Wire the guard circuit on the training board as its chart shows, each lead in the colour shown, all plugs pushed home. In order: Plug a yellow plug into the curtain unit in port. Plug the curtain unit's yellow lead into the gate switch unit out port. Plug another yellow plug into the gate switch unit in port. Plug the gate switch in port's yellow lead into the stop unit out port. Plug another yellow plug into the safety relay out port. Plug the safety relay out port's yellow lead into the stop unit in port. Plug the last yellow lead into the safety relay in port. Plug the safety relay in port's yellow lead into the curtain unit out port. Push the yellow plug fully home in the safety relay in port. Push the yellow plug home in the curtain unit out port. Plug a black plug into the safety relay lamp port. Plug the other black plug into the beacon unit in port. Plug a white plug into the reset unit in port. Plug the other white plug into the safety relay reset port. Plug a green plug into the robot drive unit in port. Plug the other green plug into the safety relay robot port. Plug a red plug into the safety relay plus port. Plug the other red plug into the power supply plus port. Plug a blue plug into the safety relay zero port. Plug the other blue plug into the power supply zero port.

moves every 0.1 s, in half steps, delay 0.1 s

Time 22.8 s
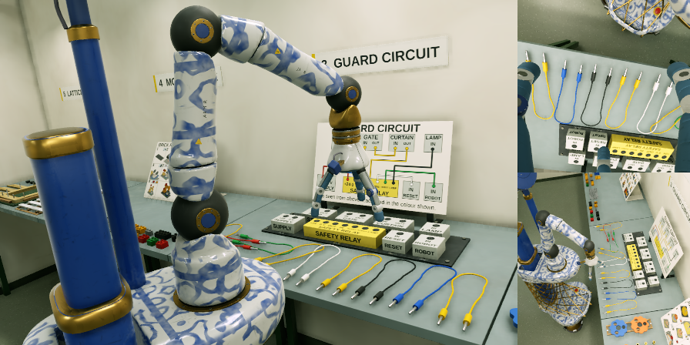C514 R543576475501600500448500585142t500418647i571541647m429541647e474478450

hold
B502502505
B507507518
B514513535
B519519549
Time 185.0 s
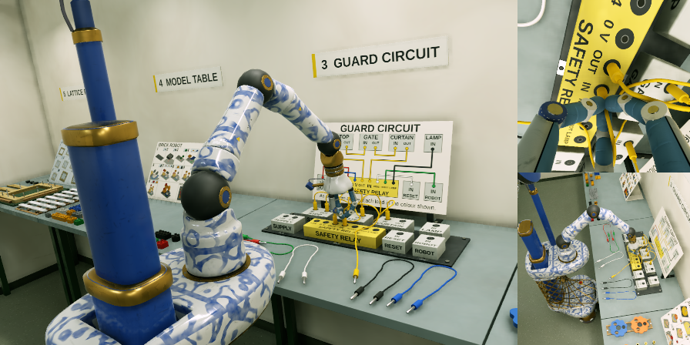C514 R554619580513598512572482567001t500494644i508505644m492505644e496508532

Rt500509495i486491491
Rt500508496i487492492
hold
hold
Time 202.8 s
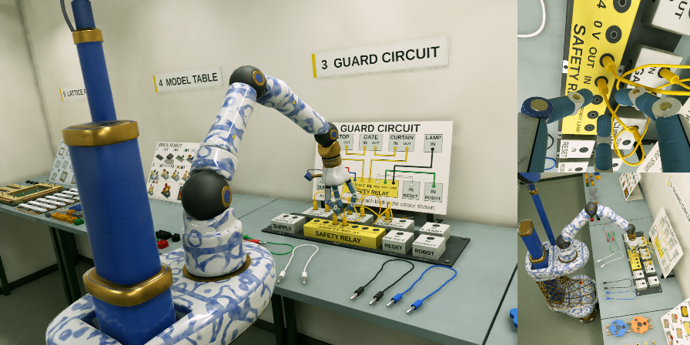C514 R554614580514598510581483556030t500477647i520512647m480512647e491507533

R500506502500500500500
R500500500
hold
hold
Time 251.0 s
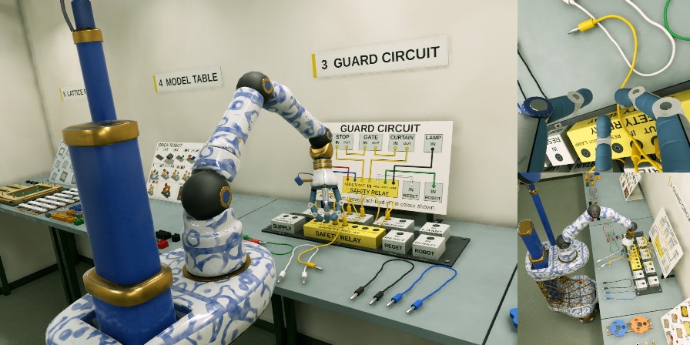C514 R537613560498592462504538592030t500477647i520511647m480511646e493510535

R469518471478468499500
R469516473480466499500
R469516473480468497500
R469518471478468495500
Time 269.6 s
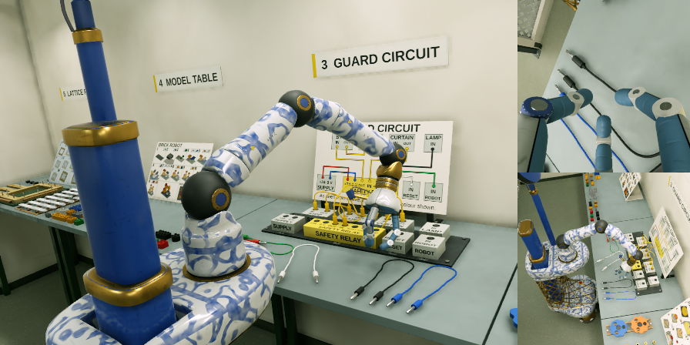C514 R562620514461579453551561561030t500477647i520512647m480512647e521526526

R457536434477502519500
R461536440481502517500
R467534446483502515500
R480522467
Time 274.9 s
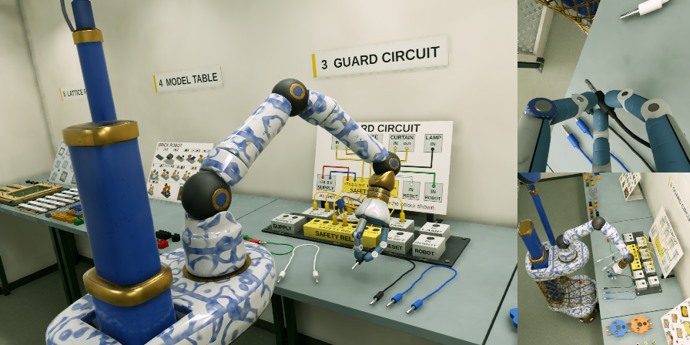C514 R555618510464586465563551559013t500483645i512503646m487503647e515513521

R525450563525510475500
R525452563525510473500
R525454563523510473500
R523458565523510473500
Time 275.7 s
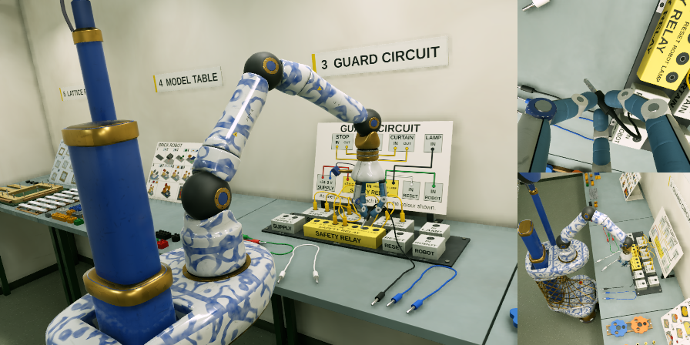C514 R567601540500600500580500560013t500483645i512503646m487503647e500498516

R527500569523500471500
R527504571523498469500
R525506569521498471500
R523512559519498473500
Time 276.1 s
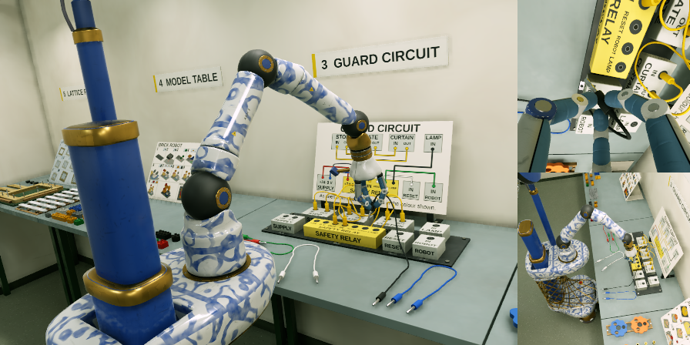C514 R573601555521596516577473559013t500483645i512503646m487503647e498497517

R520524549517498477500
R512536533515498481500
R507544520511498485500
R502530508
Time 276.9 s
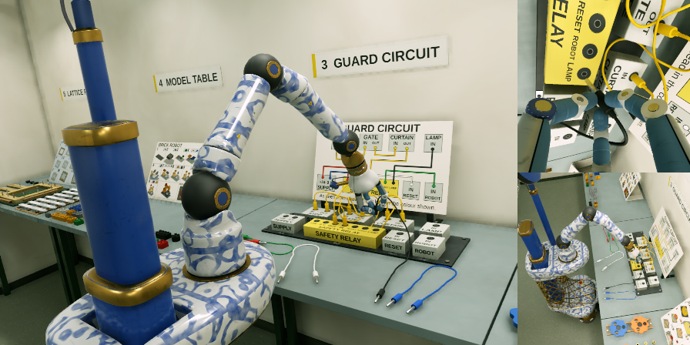C514 R577609564535590527571456555013t500483645i512503646m487503647e501500518

R504526500
R504524500
R500516500
R500510500
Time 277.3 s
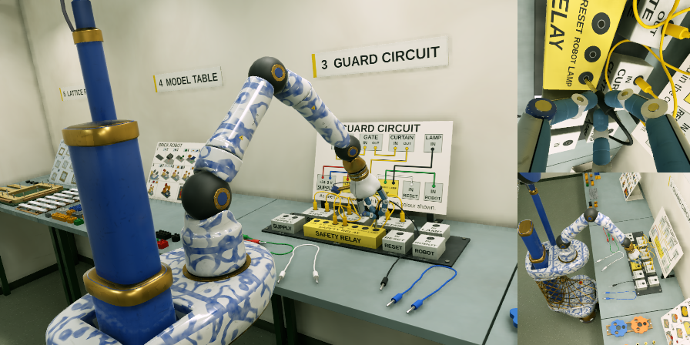C514 R577614564535590527571456556013t500483645i512503646m487503647e504502519

R500508498
R496506496
R492504494
R490504494
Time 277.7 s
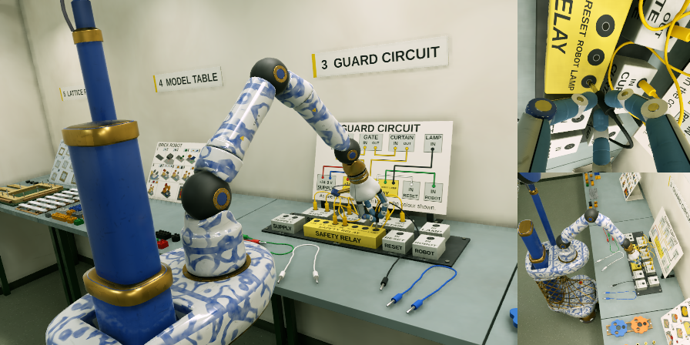C514 R577616564535590527571456555013t500483645i512503646m487503647e505502519

R490504496
hold
R498502498
hold
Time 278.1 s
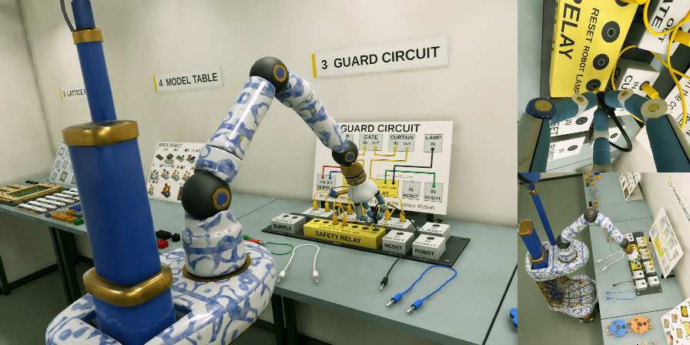C514 R575616563535590527570456555013t500483645i512503646m487504647e505502518

hold
Rt500501500i494499497m506499497
Rt500501500i498500499m502500499
R500500500t500499500i501500500m499500500
Rt500498500i501501500m499501500
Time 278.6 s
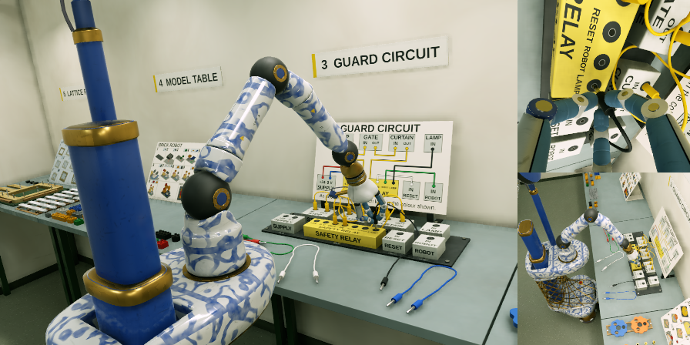C514 R575617563535590527570456556013t500484645i513503646m487504647e505502518

Rt500497500i501501500m499501500
Rt500499500
Rt500502500
hold
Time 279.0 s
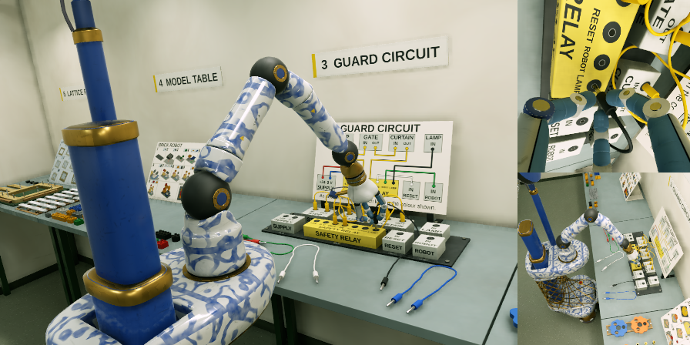C514 R575617563535590527570456556017t500482645i514504646m485505647e505502518

hold
R500498500
R500496500498500502500t500499501i503503500m497503500
R502486502491500512500t500498501i503504500m498504500
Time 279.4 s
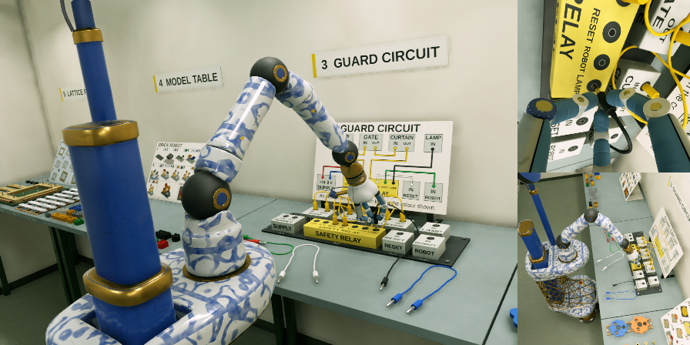C514 R575616563535590527571456556015t500484645i514504646m485505647e505502518

R504478504483500523500
R504478506479500529500i501503501
R504484504477502527500t500499501m500501500e506538538
R502492502485502517500e503528526
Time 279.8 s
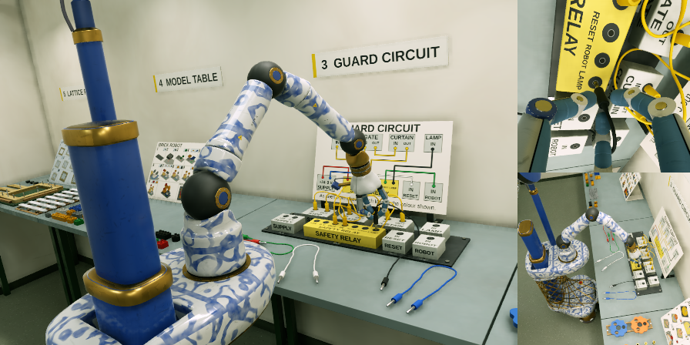C514 R576613563519597515576476560021t500482646i517508646m483509647e504507526

Re502512510
hold
R500500500i499501500
Rt500503500i497499500m503499500
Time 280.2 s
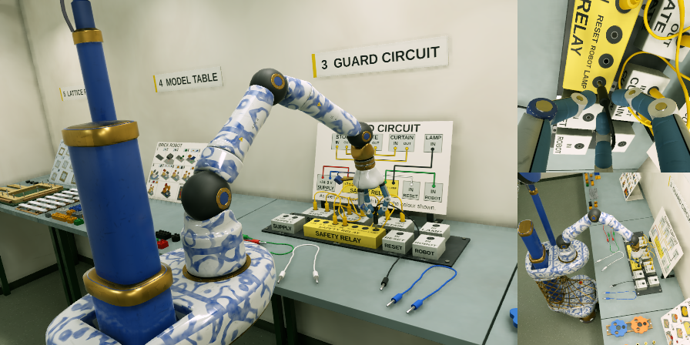C514 R575612563514598511578482560022t500481647i517509647m484509647e504509527

R498498498500498500500t500505500i495498500m505498500
Rt500505500i495497500m505497500
Rt500505500i495497500m505497500
R500498500t500504498i495497497m505497497
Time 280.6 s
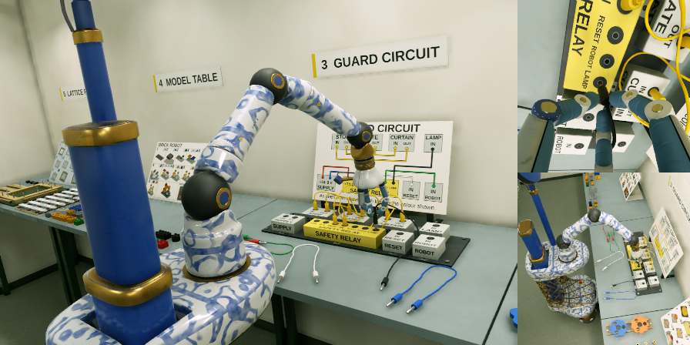C514 R575612563514598511577482561014t500486647i513508647m487507647e504508527

Rt500509495i488493493m512493493
R500502500t500502499i497498498m503498498
R500506500t500503499i494498498m506498498
R500510498t500502500
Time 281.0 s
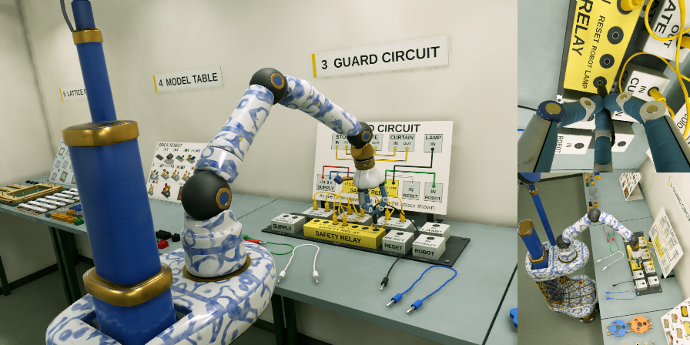C514 R575612563514598511577482561003t500491645i509504645m492503645e504509527

R498516498i494498498
R500522500m505498498
R500528500t500497502i501502502m499502502
R500528498m499502502
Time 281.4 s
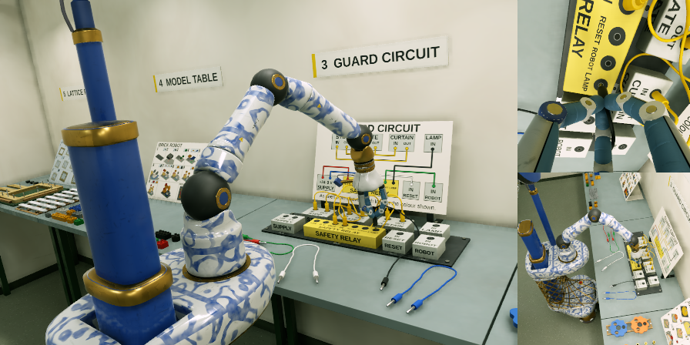C514 R575615563514598511577482561002t500492645i508504645m492504645e505510527

R498530498m500502501
R498530500i501502501m500502501
R500524500
hold
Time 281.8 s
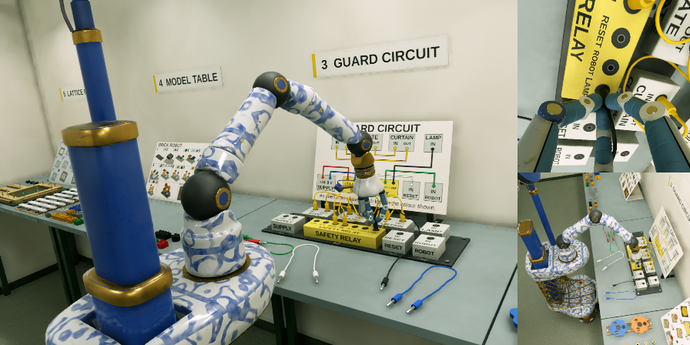C514 R575619563514598511577482561006t500489647i510505646m490505646e506511528

hold
Ri500501501
Rt500497500i502503501m497503502
R498508500t500491500i508506501m491506502
R500504500t500489500i513509501m486509502
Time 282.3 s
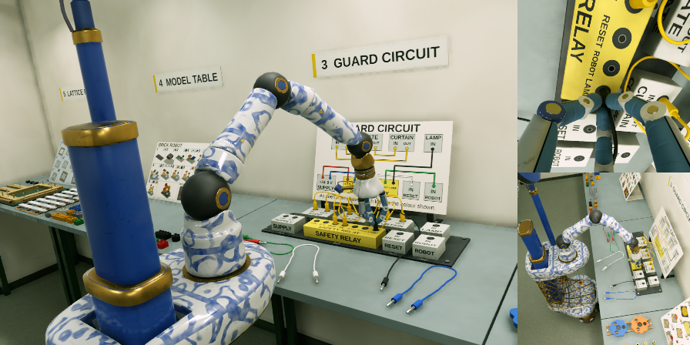C514 R575619563514598511577482561012t500486647i512507647m489507647e506511528

Ri513508500m486508501
R500498500i505502500m493504500
R500494500i500499500m500499499
R500486500t500499500i498498500m503498499
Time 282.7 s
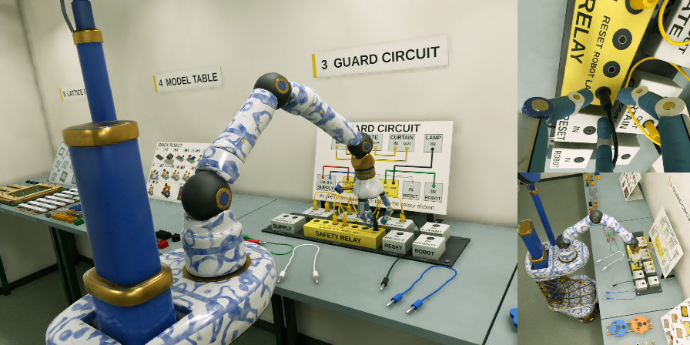C514 R575619563514598511577482561034t500478647i522513647m477514648e506512528

R500464494498498504500m503498499
R499444488494496508500
R503448482489496515500
R503464474483494519500
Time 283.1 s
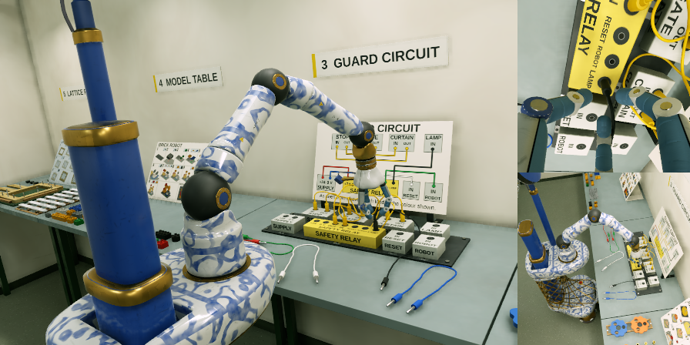C514 R575609560508599507577490563031t500477647i520512647m480512647e505509526

R502482466479492523500
R500494458477490527500
R502506450475490527500
R501516444475490527500
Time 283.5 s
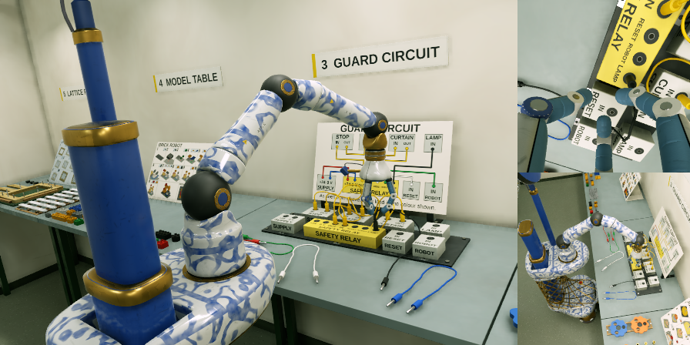C514 R575607551490599490572514568031t500477647i520512647m480512647e512516526

R499522440475490525500
R499526438475490525500
R499528438473490525500
R501528438473490525500
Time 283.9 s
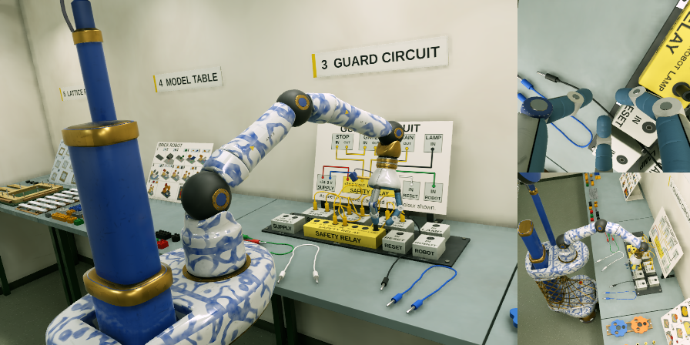C514 R574612539475593473563537569031t500477647i520512647m480512647e519524526

R499528436471490523500
R499528436471490523500
R499530438473490521500
R499534440473490519500
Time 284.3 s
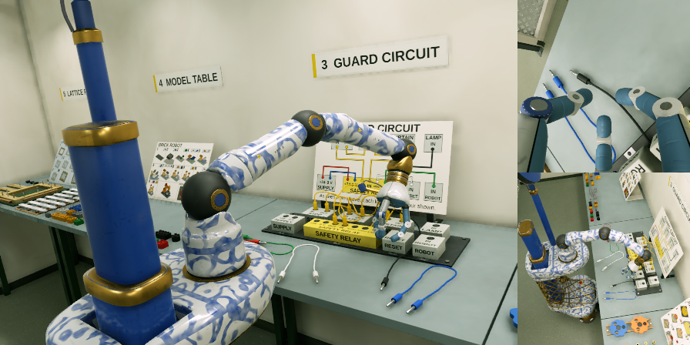C514 R574617524462580453549560563031t500477647i520512647m480512647e526538526

R497540442475490517500
R498542450479492515500
R499526470486496511500
R499510488494498504500
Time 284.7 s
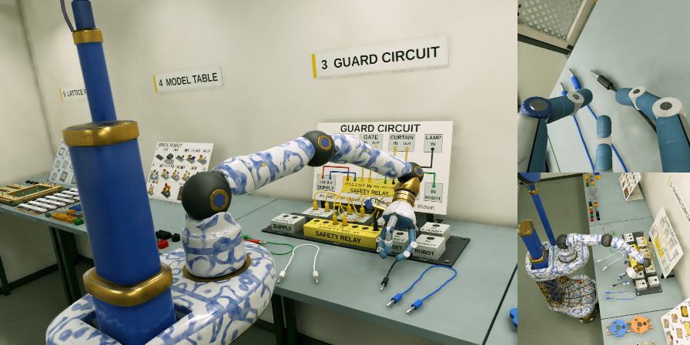C514 R574626512456565438537576553031t500477647i520512647m480512647e531554525

hold
hold
R487510481512494491500e473438519
R472522461523486485500
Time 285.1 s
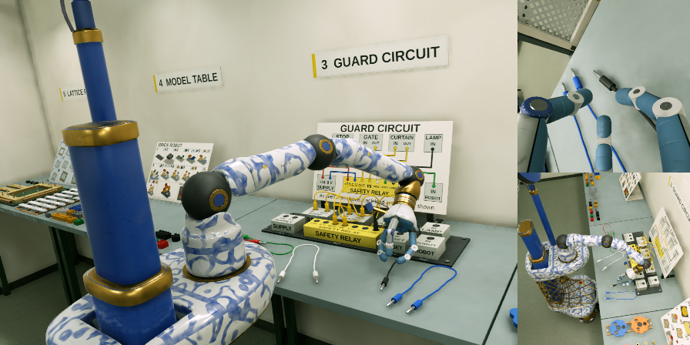C514 R573627510459567438537574556031t500477647i520512647m480512647e529549526

R466524458525486483500
R472526465521488485500
R481524477514492491500
R489522488508496496500
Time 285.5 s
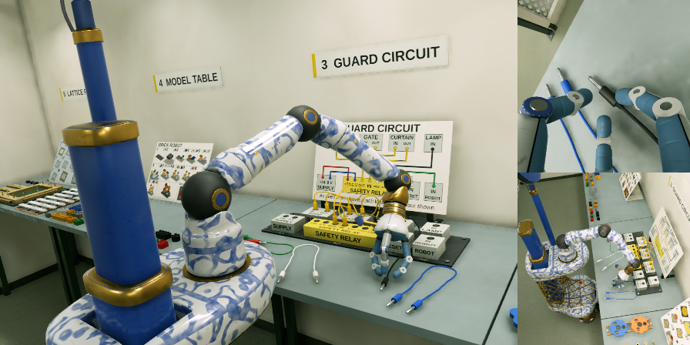C514 R567633503470579446538562569031t500477647i520512647m480512647e523535528

R496522496
R498518498
Ri500501500
Ri501503501
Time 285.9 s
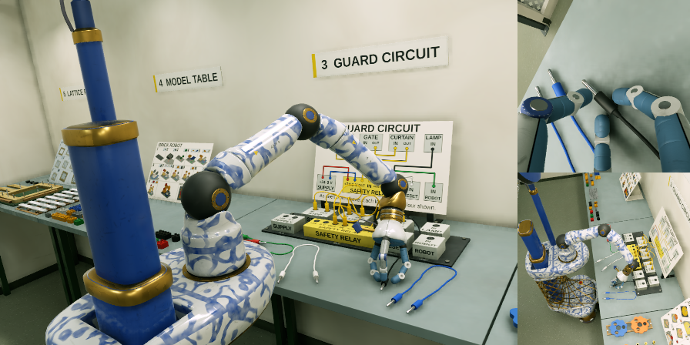C514 R567636502472580447538560571027t500477647i519508645m481508645e523534528

Ri501505502m499504502
Rm499505502
Rt500503500i499504502m501503502
Rt500506500i496501501m503501501
R498504498i496501501m504501501
Rt500506500i496501501m504501501
Rt500506500i496501501m504501501
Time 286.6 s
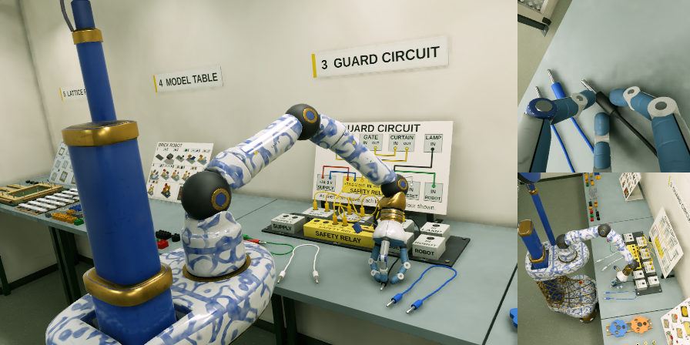C514 R567637502472580447538560571020t500482647i516506646m484507646e523534528

Rt500506500i496500501m504500501
Rt500501500i495500501m504500501
Rt500503498i497500499m503500499
Rt500507496i493498496m506498496
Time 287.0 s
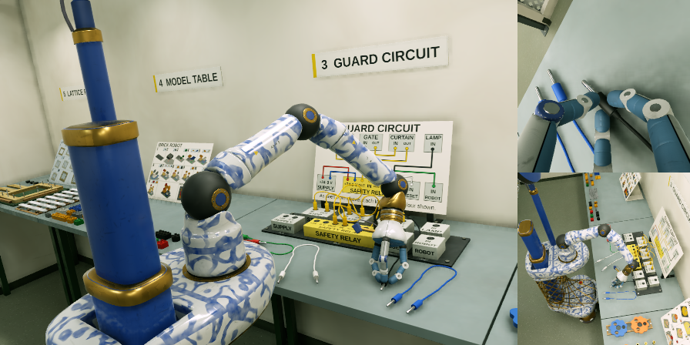C514 R567636502472580447538560571013t500486648i513505647m487506647e523534528

Rt500508496i492498495m508498495
Ri491497495m509497495
hold
hold
Rt500497499i493498497m507498497
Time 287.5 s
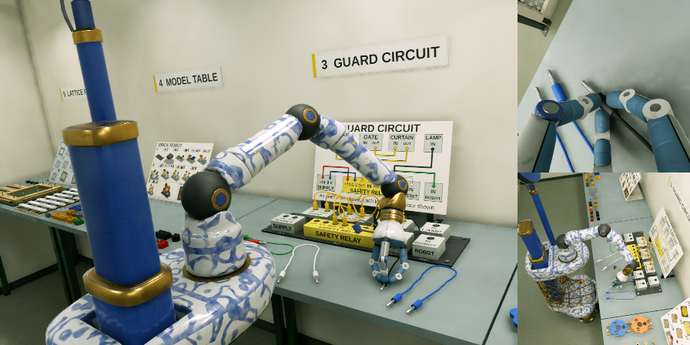C514 R566637502472580447538560570010t500488646i512505646m487505645e523534528

hold
Rt500497500
Rt500496500
Rt500496500
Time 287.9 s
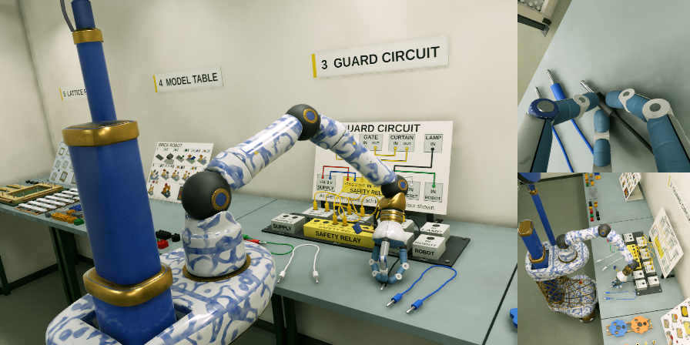C514 R567637502472580447538560571013t500484645i513504646m487504645e523534528

hold
hold
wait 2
R504484504502500498500
R508468508506500498500
